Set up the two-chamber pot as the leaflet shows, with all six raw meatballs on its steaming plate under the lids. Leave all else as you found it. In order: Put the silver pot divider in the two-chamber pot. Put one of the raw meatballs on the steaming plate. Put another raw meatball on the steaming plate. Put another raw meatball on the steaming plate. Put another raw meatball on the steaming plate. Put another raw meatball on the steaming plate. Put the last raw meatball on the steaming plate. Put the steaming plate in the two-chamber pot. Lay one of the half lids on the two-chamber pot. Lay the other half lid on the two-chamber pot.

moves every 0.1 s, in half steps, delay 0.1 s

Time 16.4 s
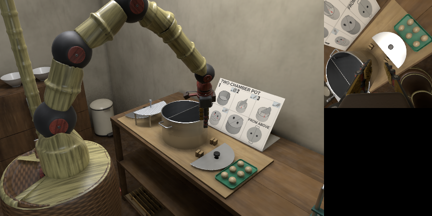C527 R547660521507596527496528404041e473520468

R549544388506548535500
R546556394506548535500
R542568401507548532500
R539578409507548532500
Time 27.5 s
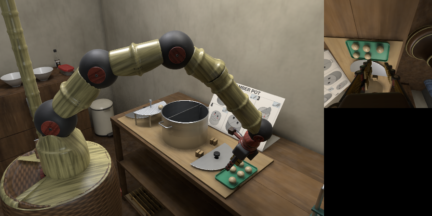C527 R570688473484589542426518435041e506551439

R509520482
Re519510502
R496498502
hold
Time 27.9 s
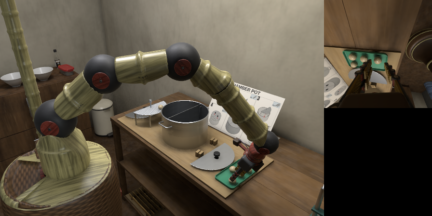C527 R573694468484589542426518435041e509556436

R498500501
R497512508
R492526515497500499500
R491532518
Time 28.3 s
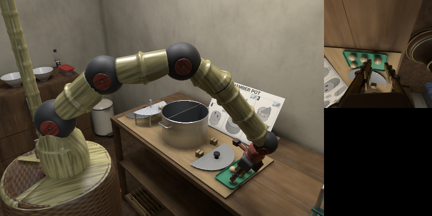C527 R573695468485590542426518435041e510557436

R492530515
R493526513
R493524513500500500488
R494514510
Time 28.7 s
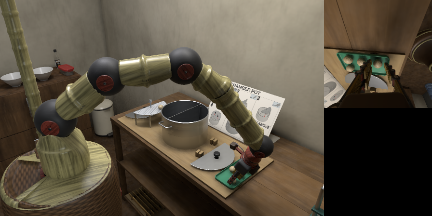C527 R572702471485590541426517435041e511561439

R496502504
hold
hold
hold
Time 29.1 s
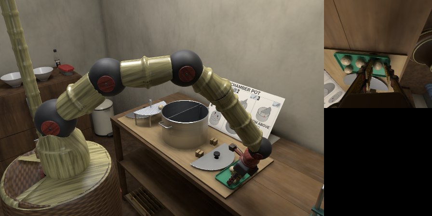C527 R572705472485590541426517435032e512562440

hold
hold
hold
hold
hold
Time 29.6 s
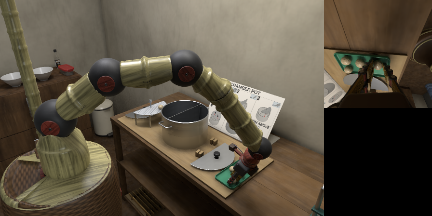C527 R572704472485590541426517435029e512562440

hold
hold
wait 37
R498492501
R497470499
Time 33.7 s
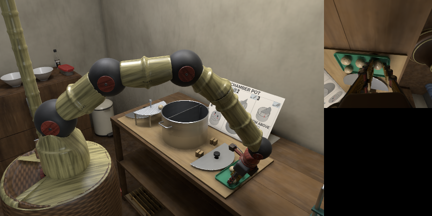C527 R572704472485590541426517435029e512562440

R492444502
R473420522
R451408549500498500500
R438402569
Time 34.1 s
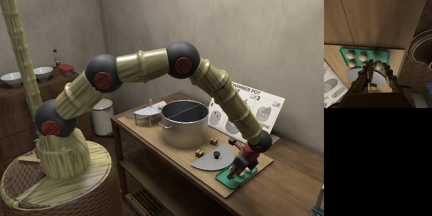C527 R570695474485590541426517435029e508554440

R431404577
R428410579501498502500
R427416581
R422422586501496502500
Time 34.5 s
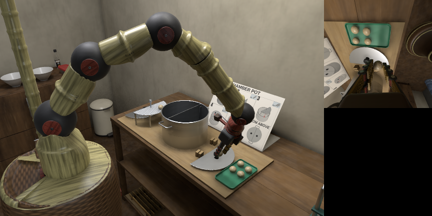C527 R557675489486590541427518434029e495535448

R419428589
R416436591
R414444592
R411452596501498502500
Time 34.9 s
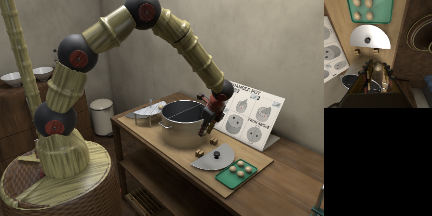C527 R541661508485590540428518433029e481522457

R411460598
R411468598502496504500
R411474598
R409482599
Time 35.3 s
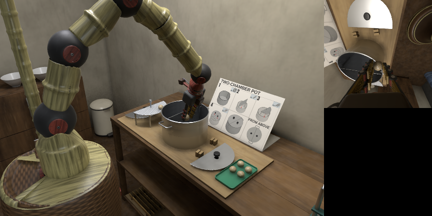C527 R522652529484590540428517432029e468515465

R409488599
R407494600501498502500
R410498601
R410504601503498501500
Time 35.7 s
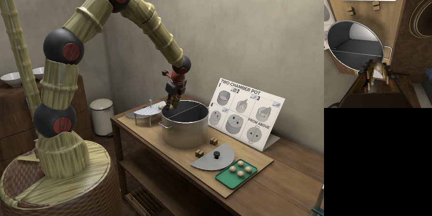C527 R503650551483590540429517432029e458513474

R411510598503498501500
R411520596
R414532597503498501500
R415546594
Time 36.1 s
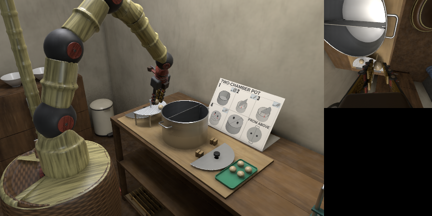C527 R485653573483590539430517431029e451515486

R419558589
R423570583503498501500
R430578575
R444576562
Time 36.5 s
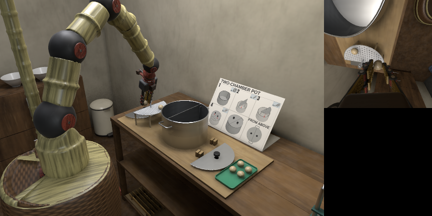C527 R468665593482590539431517430029e446525501

R459566547502500499500
R474554533
R486542521
R493524508
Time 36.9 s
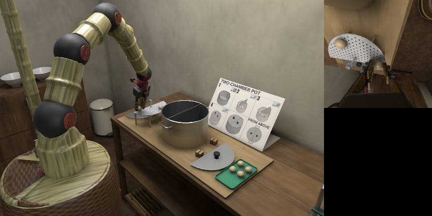C527 R459680604482590539431517429029e444537513

hold
hold
hold
hold
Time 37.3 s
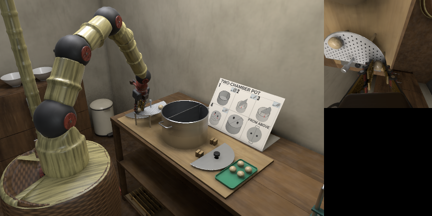C527 R458683605482590540431517430029e444539515

Re508508516
R499498498500500500512
hold
hold
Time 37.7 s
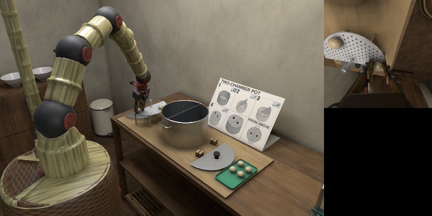C527 R458683605482590540431517430030e444539515

hold
hold
hold
R500492496
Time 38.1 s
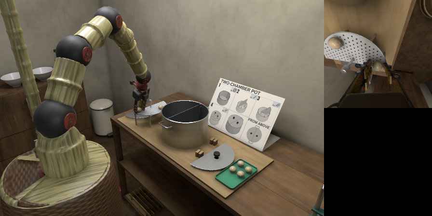C527 R458683605482590539431517430041e444539515

R504474487
R515452477
R530430462500502500500
R544422449500504500500
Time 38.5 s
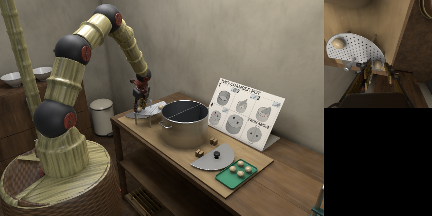C527 R460679603482590540431517430042e444535512

R561418434500506500500
R577422421500508500500
R588436411500508500500
R593454404498508501500
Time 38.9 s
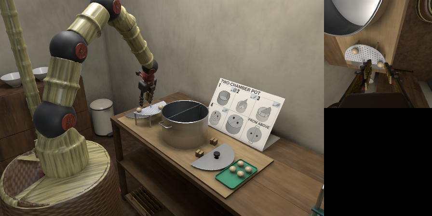C527 R472663590484590541428518433041e447523499

R596472401498506501500
R599484399500506500500
R598494397498506501500
R600498396497508499500
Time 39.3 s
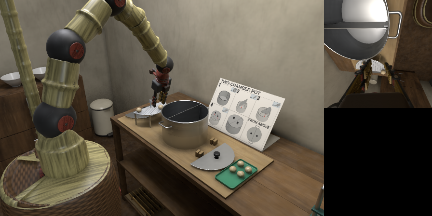C527 R492656570486589542424518437042e455517485

R601500398499508498500
R598498397499508498500
R600498396499506498500
R601500398500506500500
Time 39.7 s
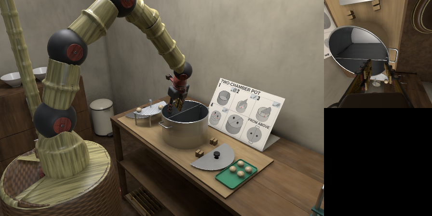C527 R513656549488589543421518441042e464517474

R601508398498508501500
R599516399497508499500
R597522400499508498500
R597530400499508498500
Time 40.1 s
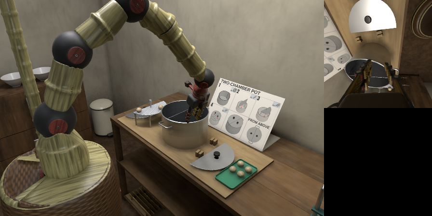C527 R534658527490589544418517445042e475520465

R596538401499508498500
R595546403499508498500
R590554408499508498500
R589562411499508498500
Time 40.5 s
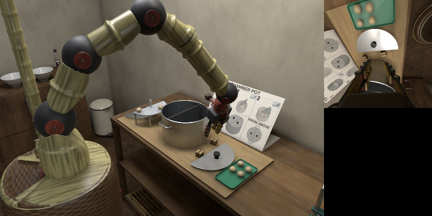C527 R554666507492589544415517450042e488529455

R586570412499508498500
R581574417499508498500
R574576425499508498500
R562570436499508498500
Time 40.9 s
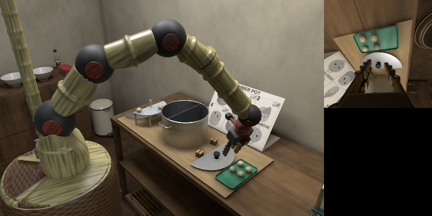C527 R572681488494589545413517454042e502544446

R544556453
R530538470498504496500
R513516487
hold
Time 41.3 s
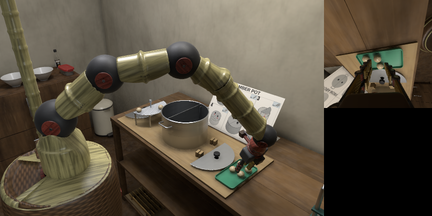C527 R583694477495589545411517457042e510557441

hold
R496498502
hold
hold
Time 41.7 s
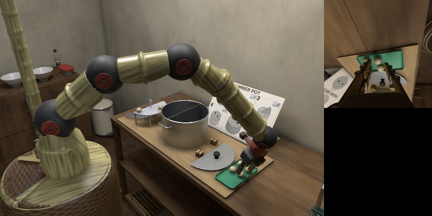C527 R583694477496590544411517458042e510558440

R497496504
R496496504
hold
hold
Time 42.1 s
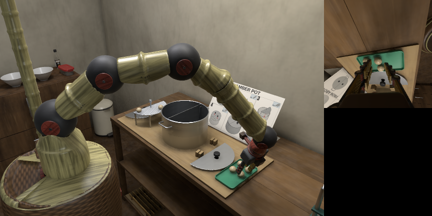C527 R584694477497590544411517458042e510558441

hold
R496512509
R496526518
R495534521
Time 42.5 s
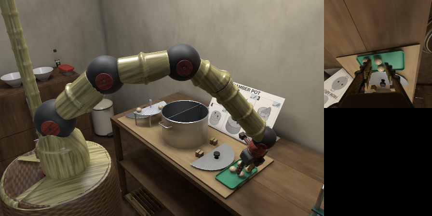C527 R583697478496590544411517458042e510558441

R496528520
R495526516
R496520513501502497488
R497510508
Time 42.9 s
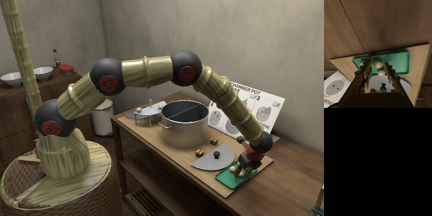C527 R583703482496590544411517458042e512564444

R496502502500500500500
hold
hold
hold
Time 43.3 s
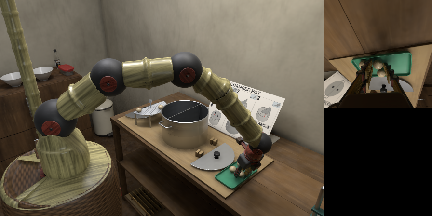C527 R583705483497590544411518458033e512565444

R496492502500500500497
R493470499
R487442502500498500500
R468418525500494500500
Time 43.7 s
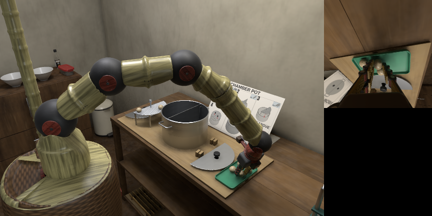C527 R582701483497589544411517458027e512564444

R446408554500490500500
R431404572500488500500
R426406580500486500500
R421412584499486503500
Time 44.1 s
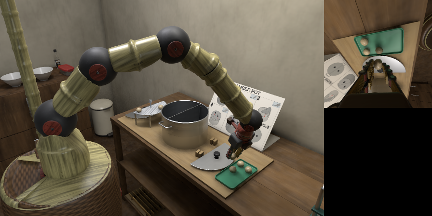C527 R572683494495590544414518452027e503547449

R419418588499486503500
R416424591501486502500
R412432593501486502500
R409440595501486502500
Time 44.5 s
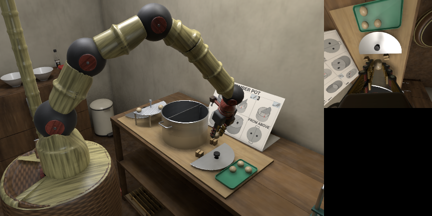C527 R555666512490590543419518444027e490532457

R408448597501486502500
R407458600501484502500
R405466601501484502500
R404474599501486502500
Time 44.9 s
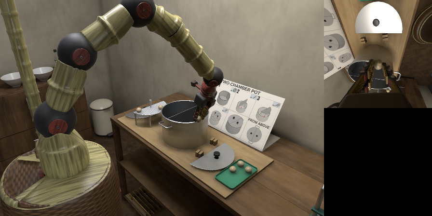C527 R536657534486590541425518436027e478523467

R405478601501488502500
R403488600501488502500
R403492602503486501500
R403496602503486501500
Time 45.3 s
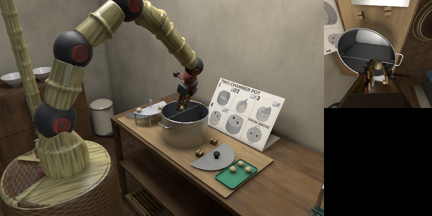C527 R517654555482590539431517429027e468520477

R405496601503488501500
R405502601501488502500
R405510601501488502500
R408526597503488501500
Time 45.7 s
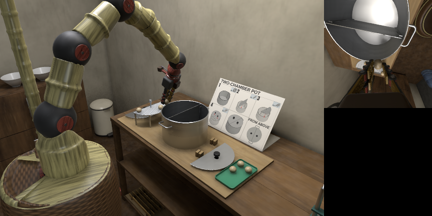C527 R497655578478590537438517423027e460522489

R411544594503486501500
R418564586503486501500
R427578577503488501500
R441580561503490501500
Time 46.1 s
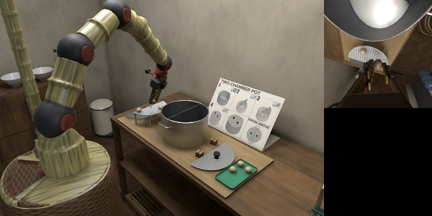C527 R479666598474590535446517417027e455531503

R455572545503492501500
R470558530
R480546519
R491524509
